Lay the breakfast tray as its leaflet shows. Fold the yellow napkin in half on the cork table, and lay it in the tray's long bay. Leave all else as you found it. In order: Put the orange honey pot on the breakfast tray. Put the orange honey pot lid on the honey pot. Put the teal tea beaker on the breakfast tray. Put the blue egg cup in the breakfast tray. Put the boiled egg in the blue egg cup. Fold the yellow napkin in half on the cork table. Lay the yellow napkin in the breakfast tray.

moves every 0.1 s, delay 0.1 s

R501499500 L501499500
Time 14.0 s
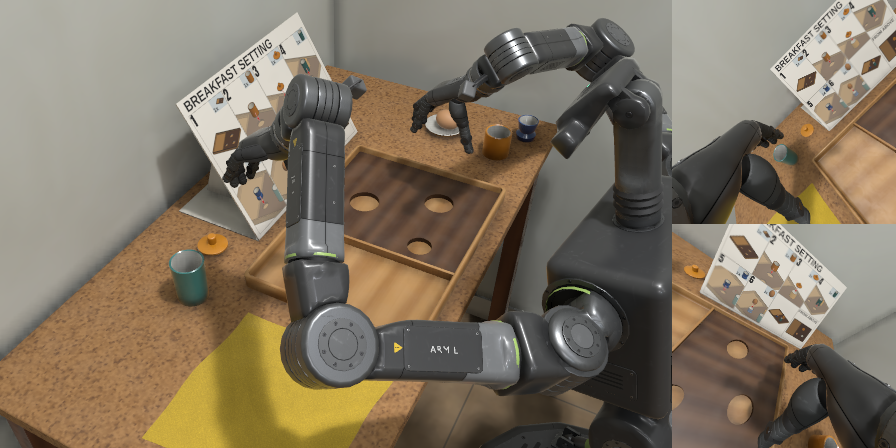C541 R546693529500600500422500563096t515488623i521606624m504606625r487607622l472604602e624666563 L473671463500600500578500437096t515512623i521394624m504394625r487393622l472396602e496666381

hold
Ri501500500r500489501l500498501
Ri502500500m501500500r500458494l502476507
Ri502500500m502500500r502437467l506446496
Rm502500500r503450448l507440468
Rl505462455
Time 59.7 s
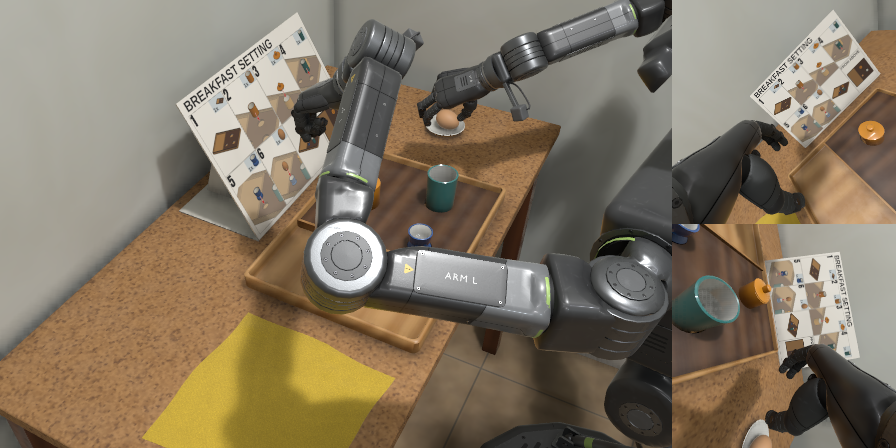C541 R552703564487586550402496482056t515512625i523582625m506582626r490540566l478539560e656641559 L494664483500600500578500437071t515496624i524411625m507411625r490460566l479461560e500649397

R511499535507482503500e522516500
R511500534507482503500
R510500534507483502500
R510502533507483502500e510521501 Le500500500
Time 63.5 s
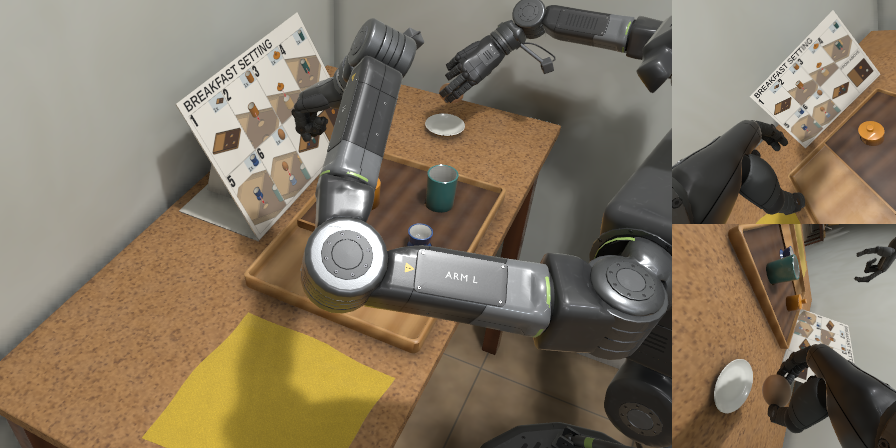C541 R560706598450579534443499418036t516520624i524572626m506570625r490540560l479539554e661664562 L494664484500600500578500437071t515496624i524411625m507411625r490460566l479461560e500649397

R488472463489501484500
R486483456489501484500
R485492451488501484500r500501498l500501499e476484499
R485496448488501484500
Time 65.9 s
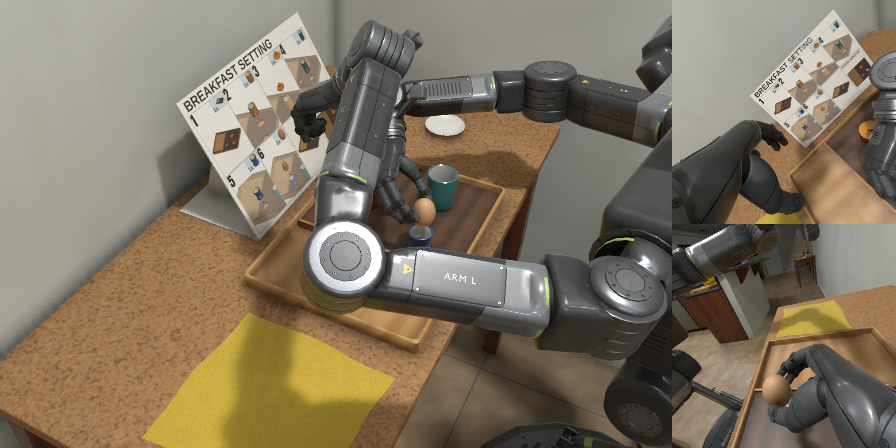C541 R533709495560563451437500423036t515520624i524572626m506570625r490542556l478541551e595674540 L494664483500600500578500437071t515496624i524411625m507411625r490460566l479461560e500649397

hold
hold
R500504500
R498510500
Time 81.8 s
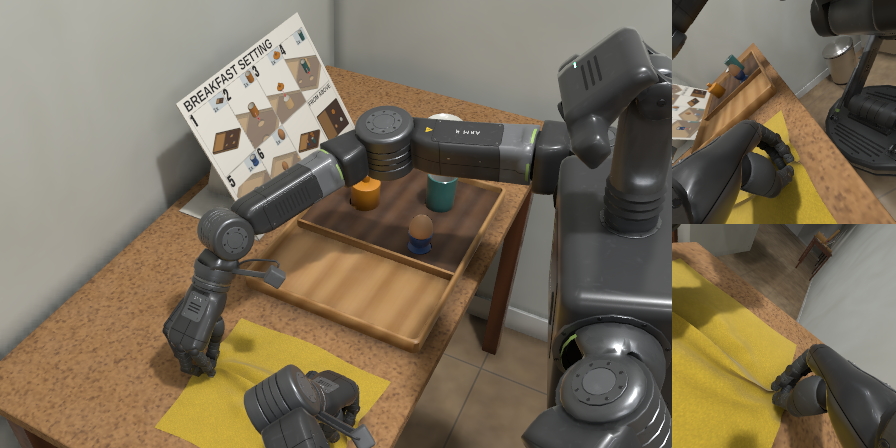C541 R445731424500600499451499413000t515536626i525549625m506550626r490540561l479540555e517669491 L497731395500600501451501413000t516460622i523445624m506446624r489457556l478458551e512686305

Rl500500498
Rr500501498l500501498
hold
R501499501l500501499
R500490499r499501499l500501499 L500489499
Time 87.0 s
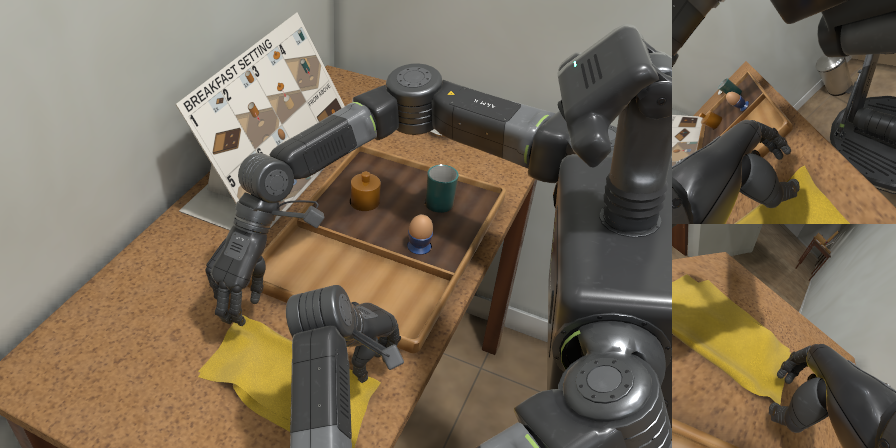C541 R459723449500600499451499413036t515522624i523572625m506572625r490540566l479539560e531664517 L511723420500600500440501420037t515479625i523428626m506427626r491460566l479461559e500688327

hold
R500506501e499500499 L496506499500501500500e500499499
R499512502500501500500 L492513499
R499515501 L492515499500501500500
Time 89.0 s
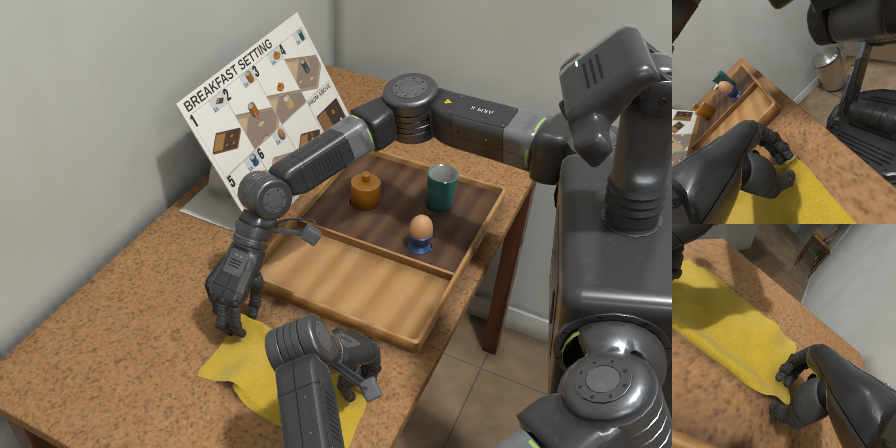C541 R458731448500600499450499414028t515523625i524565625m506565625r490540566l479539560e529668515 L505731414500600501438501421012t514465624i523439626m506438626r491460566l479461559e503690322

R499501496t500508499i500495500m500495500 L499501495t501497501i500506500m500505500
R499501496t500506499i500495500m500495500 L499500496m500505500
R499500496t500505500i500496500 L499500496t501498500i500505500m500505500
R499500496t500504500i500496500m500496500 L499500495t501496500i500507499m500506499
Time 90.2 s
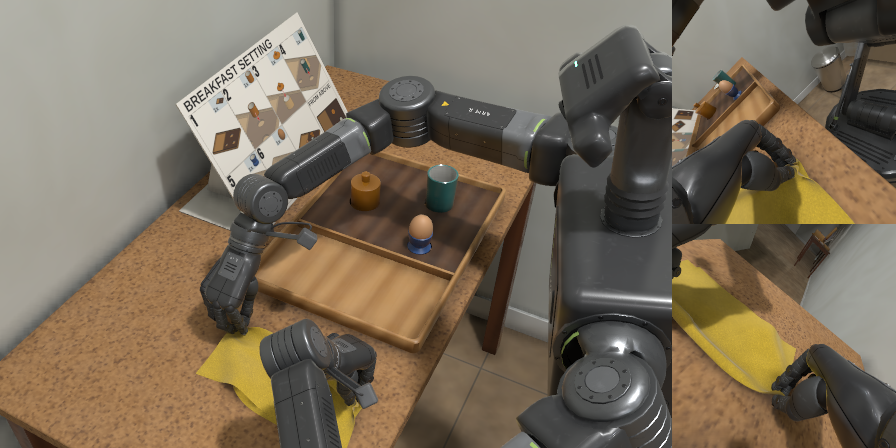C541 R456731445500600499450499414000t514533625i524548625m507549626r490540566l479539560e528668512 L503731411500600501439501421000t515460625i525448626m506445626r490460563l479461557e504690320

Rt502518495i498495498m499494496l501500497 Ll501499498
Rr500500497 Lr500500497l500500498
Rr500500497l501500497 Ll500500498
R501495498r500500497 L500495499r500499497l500500498
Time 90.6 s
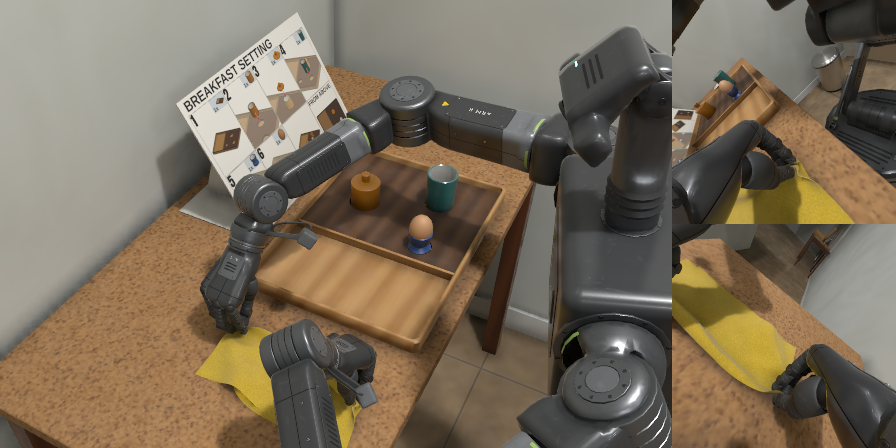C541 R456731446500600499450499414000t514535625i524549625m506550626r490540563l480539557e528668512 L503731411500600501439501421000t515460625i525448626m506445626r490460560l479460554e504689320

R502481498r500500497l500500498 L500481499l500499498
R501465499r500500497l500500498e500480502 L500465499r500499498l500499498
R501452500l500500498e501473502 L501453500r500499498
R502448500r500501497l500501498e501473501 L502448500l500499499
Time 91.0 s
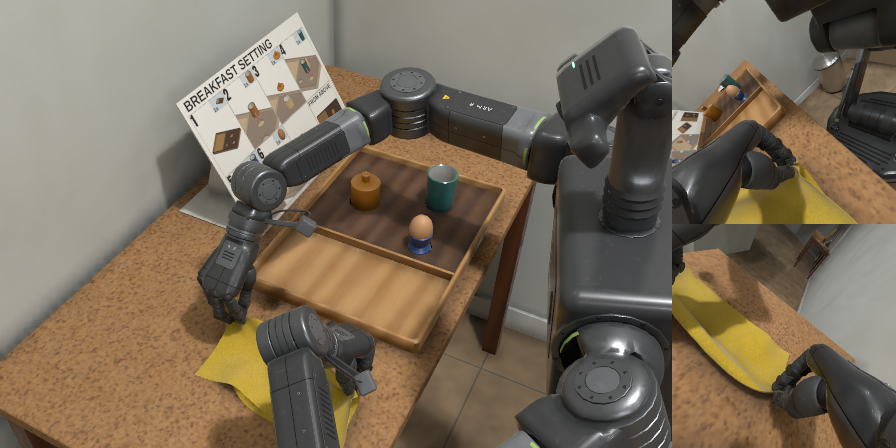C541 R456722445500600499450499414000t515537625i524549625m506550625r491540559l479539554e528664513 L503722411500600501439501421000t515460625i525447626m506446626r490459557l478459552e502687320

R502445500e501476500 L502446501r499499499
R502447503l500501499e502476500 L502447502r499499499
R503448506r499501499l500501499e504476501 L504449506
R506456511500499500500e506481504 L507456511
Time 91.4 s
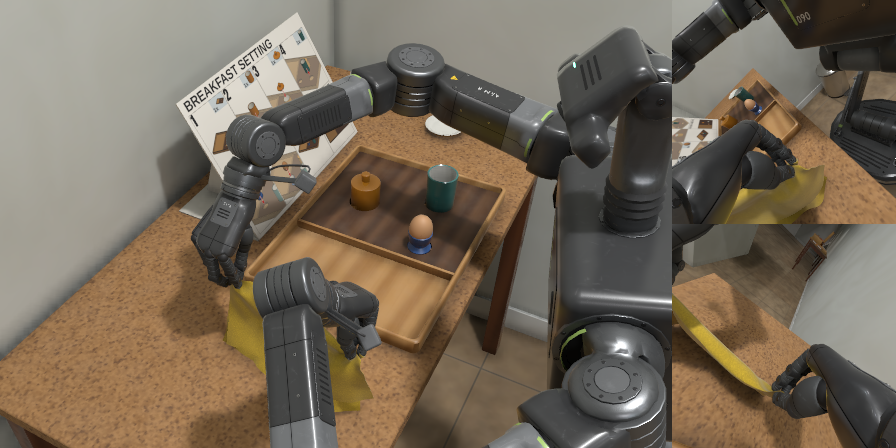C541 R456700446499600499450499414000t515537625i524549625m506550625r491541557l479540552e529653514 L503700411500600501439501421000t515460625i525448626m506446626r490458556l478458551e499677322

R509467515r499501499l500501499 L511466519r500499500
R510479519500499500500r500502499l500501499 L514478526500499500500
R511487521500499500500 L516487530e489489527
R512492522 L517493531500498500500e491490528
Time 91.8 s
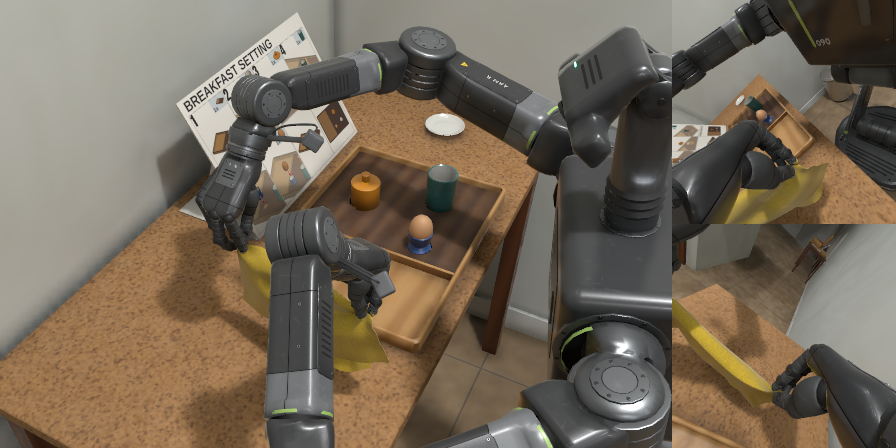C541 R460688452499600499451499413000t515537625i524549625m506550625r490543556l478542551e533647517 L508688420500600501439501421000t515460625i525447626m506446626r490457556l478458551e494670330

R512496522500499500500 L518496532e492492529
R512497523500498500500 L518497532
R512501522 L518500531500499500500
R511504522 L517505529
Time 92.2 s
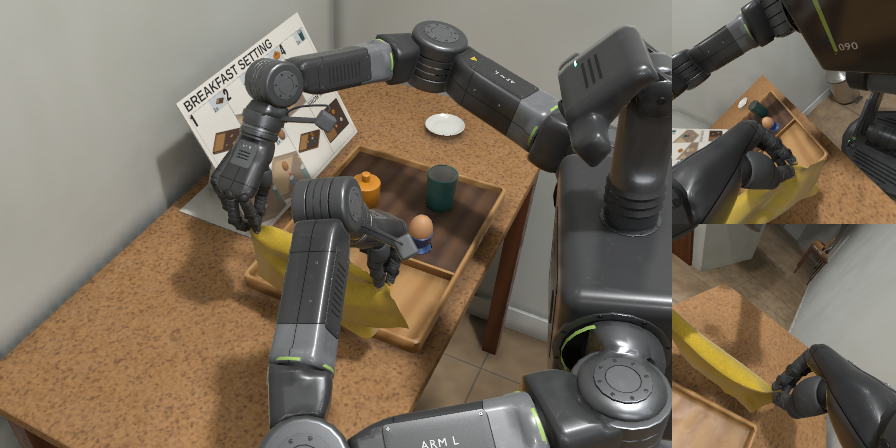C541 R464687461499600499453499412000t515537625i524549625m506550625r490543556l478542551e538648523 L514687433500600500440500420000t515460625i525447626m506446626r490457556l478458551e491666342

R511514520500499499500 L514515524501499500500
R511523518e512509512 L511523520501499500500
R510528515 L510528516
R509528515 L509529515
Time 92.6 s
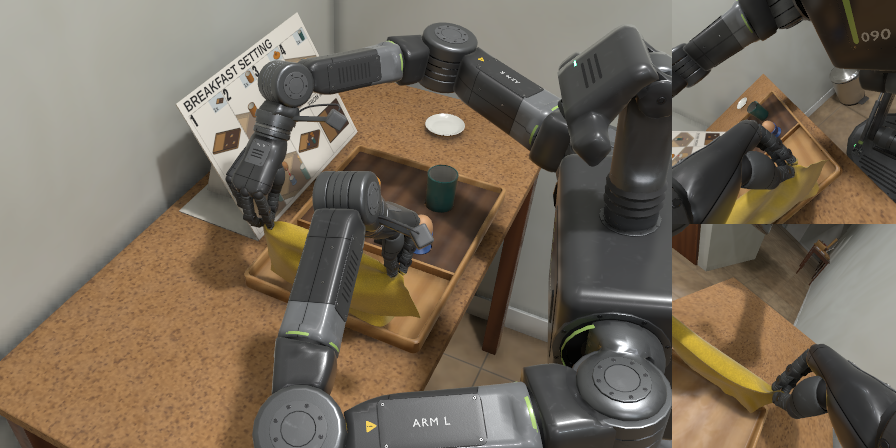C541 R468694470500600499454499411000t515537625i524549625m506550625r490543556l478542551e544651529 L520694443500600500441500419000t515460625i525447626m506446626r490457556l478458551e489668352

R510529517 L510529516
R511528518 L511528518
R511527519 L511527519e502511517
R511526518 L511526518
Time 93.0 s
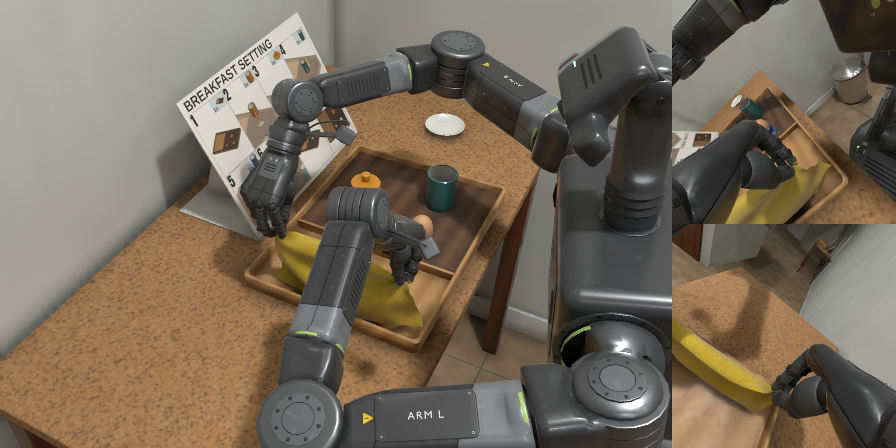C541 R472706477500600499453499411000t515537625i524549625m506550625r490543556l478542551e549657534 L524706450501600500441500419000t515460625i525447626m506446626r490457556l478458551e490675358

R510525517 L510525517
R510523516 L510523516
R509522516 L510522515
R509521515e511506506 L510521515
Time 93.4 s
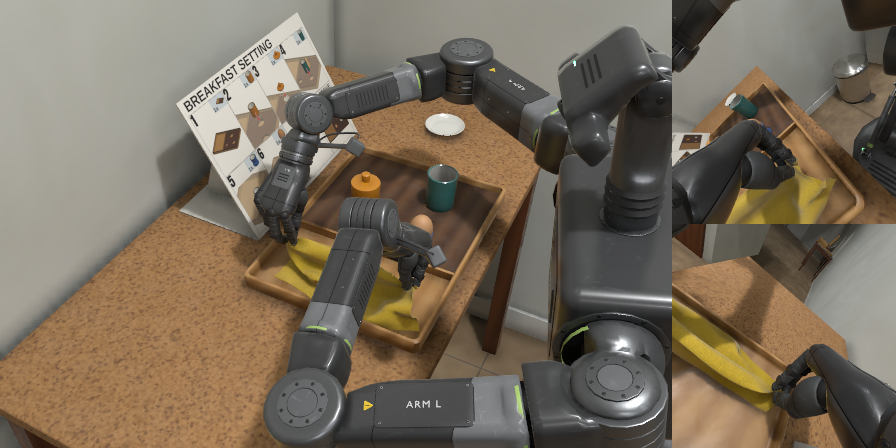C541 R476716485500600499454499411000t515537625i524549625m506550625r490543556l478542551e555662538 L528716458501600500441500419000t515460625i525447626m506446626r490457556l478458551e491679365

R509521515 L509521515
R509518515 L508519515
R509515515 L509516515
R509510514t501514495i498495498m499495497l500500501 L509510514t501486495i497508497m500507497
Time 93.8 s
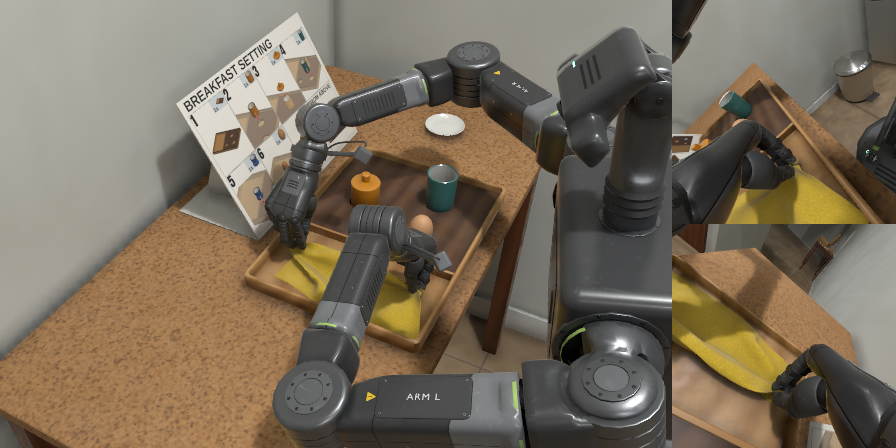C541 R479725491500600499454499411000t515537625i524549625m506550625r490543556l478542551e559665540 L531725465501600500441500419000t515460625i525447626m506446626r490457556l478458551e493684371

R508505512t500507497i499501500m500501499r500500503 L508505512t501493497i498502499m500502498r500501502l501501502
R506501509t500499499i500509500m500508500r500497505l501498505 L506501509t500503499i500492501m500495499r500501505l500501504
R505499507t500495500i500512500m500512501r500498506l501498507 L505499507t500508499i500489500m499492499r500502509l501502508
R504498506t500493501i501512500m500511501l501498506 L505498506t500509500i500489500m500492500r500502507
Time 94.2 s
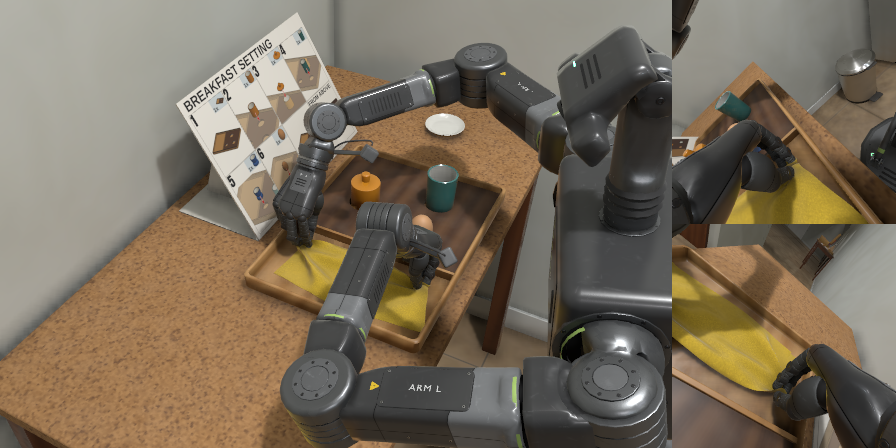C541 R482727496500600499454499411001t515538624i523553625m506554625r490541559l478540554e563667542 L534727470500600500441500419002t515461624i524444627m507444625r490458560l478459554e495686377

R504498505t500495500i500506500m500505500r500500502l500499504 L504498505i500496499
R504496505t500498500r500500502l500500502 L504496505t500502500i500500499m500499500r500500502
R504493504r500500502 L503493504i500502499r500500501
R503488503r500500502 L503489503
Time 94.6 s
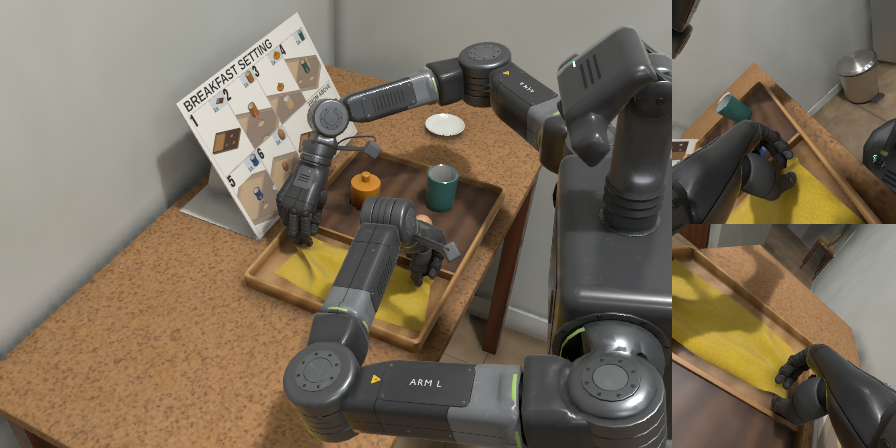C541 R484727499500600499453499412015t515532624i523562625m506562625r490541563l478539559e565667542 L535727472500600500441501419016t515468625i524438625m506438625r490460566l479461559e496686380

R502483502r500500502 L502484501
R501482500 L502482500
R501489499r500499501 L501488500
R501495499
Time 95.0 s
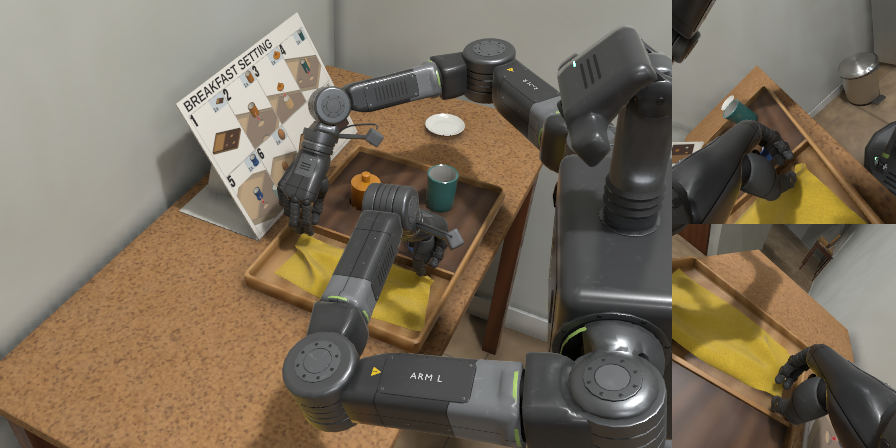C541 R484721500500600499454499411016t515531625i523562625m506562625r490541566l478539559e567665543 L536721473500600500441501419015t515468624i524438625m506438625r490460566l479461559e495683382

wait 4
L501499498
R500499498
L500499498
hold
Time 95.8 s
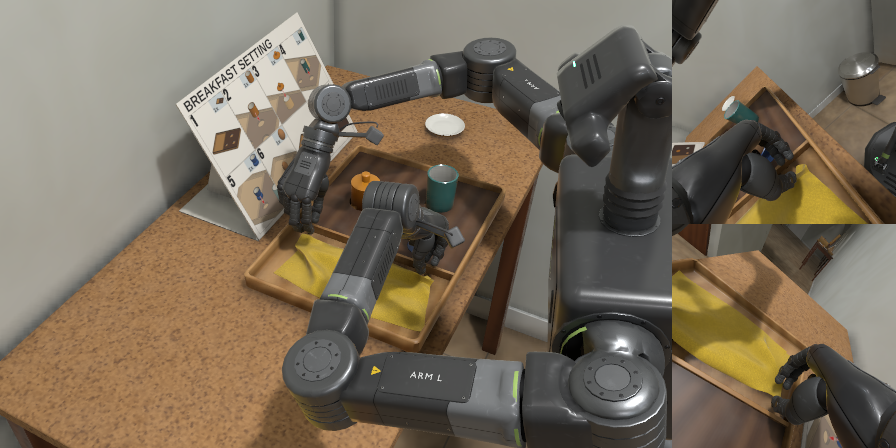C541 R484721500500600499454499411016t515531625i523562625m506562625r490540566l478539559e567665543 L536721473500600500441501419015t515468624i524438625m506438625r490460566l479461559e495683382

hold
R500485497e500492500 L500485497e498489500
R498471494t500497500i500503500m500503500 L498472494t500503500i500497500m500497500e495481498
R493462484t500492500i500508500m500509500 L493463485t500509500i500492500m500491500
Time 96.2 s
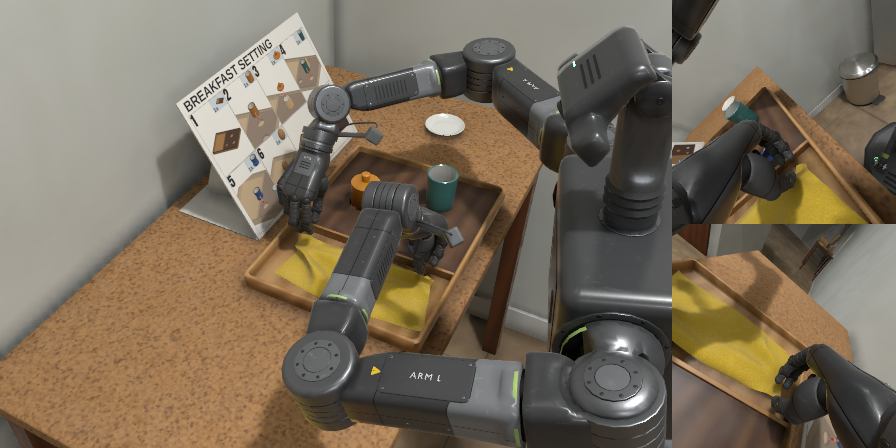C541 R484719500500600499453499411016t515531625i523562625m506562625r490540566l478539559e566664543 L535719473501600500442501419015t515468624i524438625m506438625r490460566l479461559e495682381

R489465474t500487500i500513500m500514500 L488465474t500514500i500486500m500486500
R483468465t500484500i500516500m500516500 L482468465t500517500i500484500m500484500
R479472460t500485500i500514500m500514500e471486485 L480472459t500515500i500486500m500486500
R478474457e469485482 L479474457i500491500
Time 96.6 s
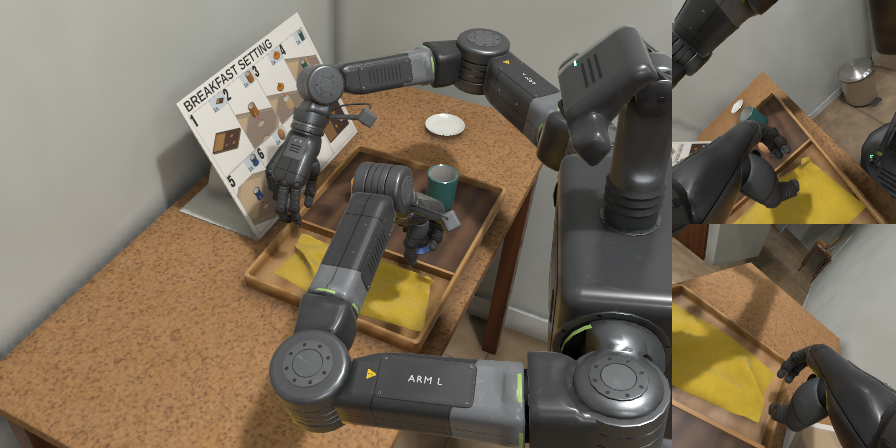C541 R479705491500600499454499411042t515519625i523575625m506576625r490540566l478539559e560659540 L531705464500600501442501419043t515482625i524424625m506424625r490460566l479461559e491674373

R479474457e470484480 L479475457
R480475459500500501500 L479476459
R482476461 L481478462
R485482469 L485482469
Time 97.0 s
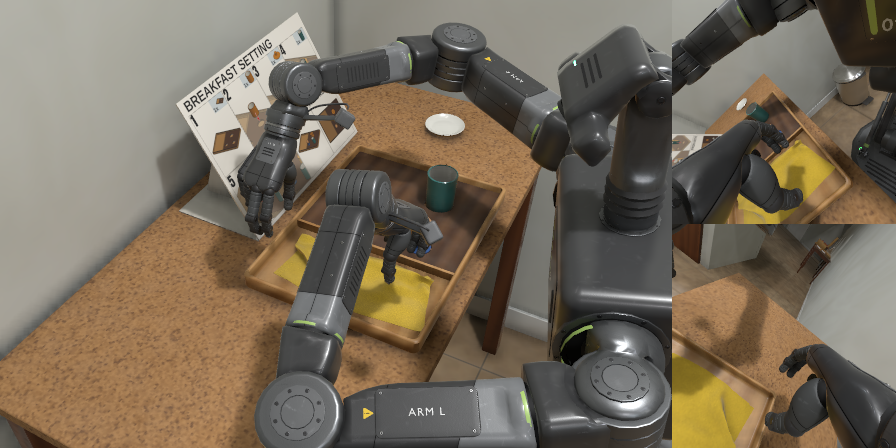C541 R470695474500600499454499411060t515509625i523584625m506584625r490540566l478539559e547652532 L522695447500600501442501419060t515491625i524416625m506416625r490460566l479461559e489670356

R489486477 L489486478
R495492488 L495492488
hold
R501499500
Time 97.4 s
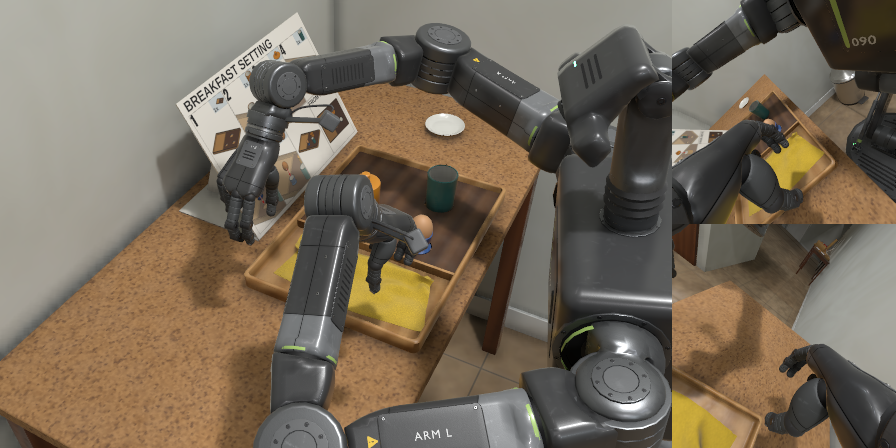C541 R465690464500600499454499411060t515509625i523584625m506584625r490540566l478539559e540650526 L517689437500600501442501419061t515491625i524416625m506416625r490460566l479461559e490669348

L501499500
R501499499
hold
hold
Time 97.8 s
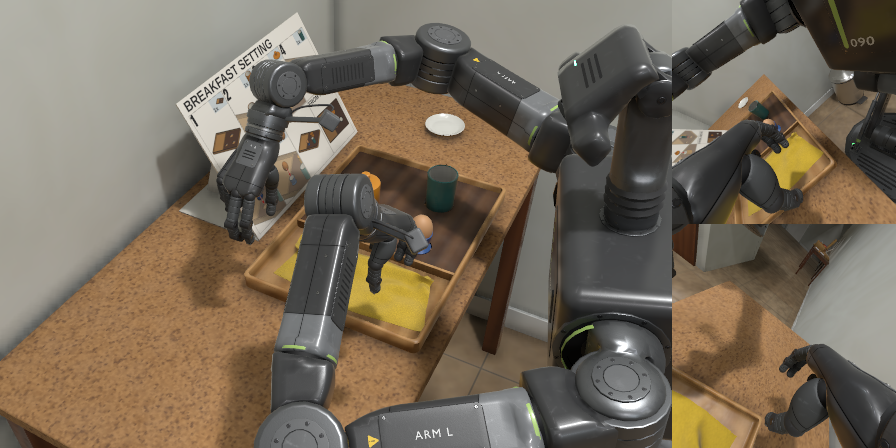C541 R465690464499600499454499411060t515509625i523584625m506584625r490540566l478539559e540650526 L517689437500600500441501419061t515491625i524416625m506416625r490460566l479461559e490669348

hold
hold
hold
hold
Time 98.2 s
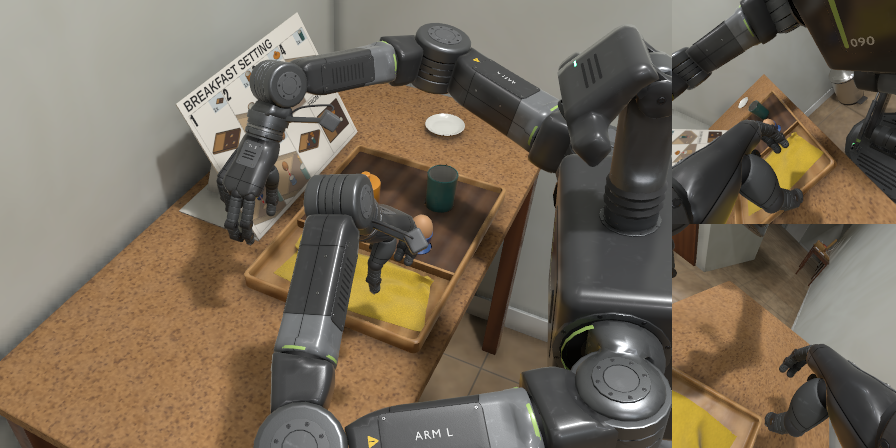C541 R465690464499600499454499411060t515509625i523584625m506584625r490540566l478539559e540650526 L517689437500600500442501419061t515491625i524416625m506416625r490460566l479461559e490669348

hold
